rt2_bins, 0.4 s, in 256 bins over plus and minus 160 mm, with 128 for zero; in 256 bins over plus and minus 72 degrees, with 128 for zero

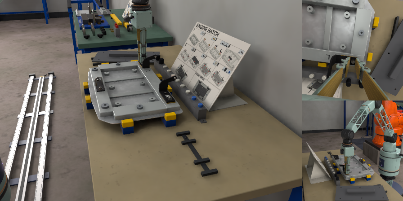R 790 432 94, 1 0 -100, 0 100 0, 23. Camera 467 -842 558, 25 84 -48, 96 -28 0

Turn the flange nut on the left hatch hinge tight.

0 118 133 129 128 128 128 223
